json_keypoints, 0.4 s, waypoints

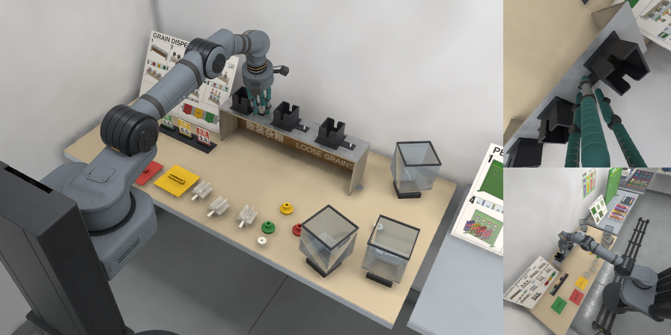R 797 11 184, 24 4 -97, 10 99 7, 33. Base. Camera -354 -652 1164, 62 38 -69, 52 -85 -1
{"arm": {"points": [768.2, 6.0, 300.3, 794.4, -15.2, 182.1, 799.5, 37.9, 185.8]}, "base": [0.0, 0.0, 0.000]}

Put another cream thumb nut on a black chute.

{"arm": {"points": [755.9, 3.7, 330.6, 782.1, -17.7, 212.4, 787.1, 36.0, 216.1]}}
